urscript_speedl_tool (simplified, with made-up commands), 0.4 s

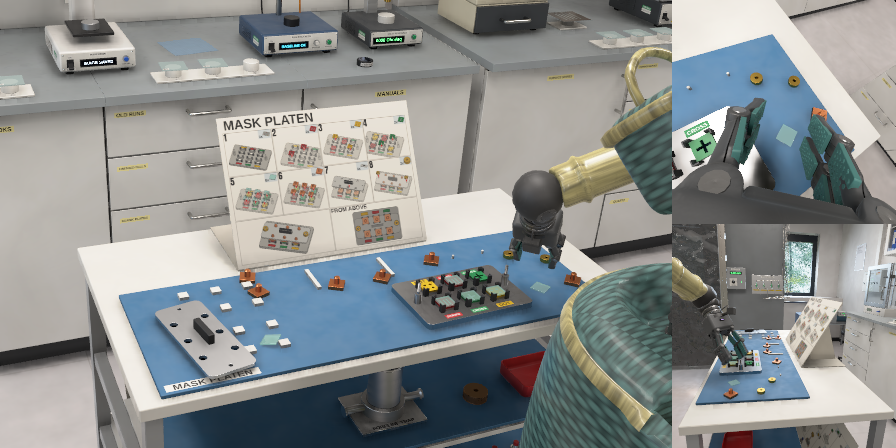R 434 865 1604, 22 77 60, 93 1 -37, 54. Camera 963, 3 46 89, 100 -6 0

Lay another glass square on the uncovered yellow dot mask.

speedl(in_tool([-0.012, 0.039, 0.088, -0.33, 0.01, 0.39]), a=5)
rq_move(132)
